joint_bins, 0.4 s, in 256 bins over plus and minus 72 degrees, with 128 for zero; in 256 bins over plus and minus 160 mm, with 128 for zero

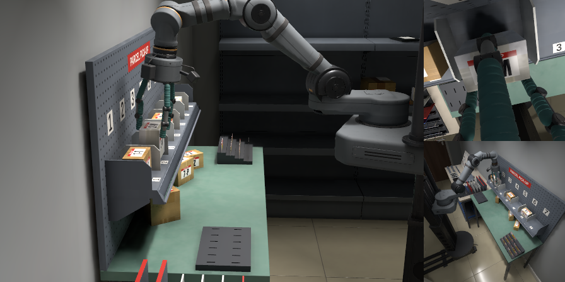R joints -21 -14 39 62 -26 84 -41, 609 325 299, 13 5 -99, 78 -62 7, 80. Torso joints 827. Camera -175 1602 706, 42 -86 -29, -90 -43 -1

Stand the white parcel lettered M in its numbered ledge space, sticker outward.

125 132 139 113 125 137 122 151 128
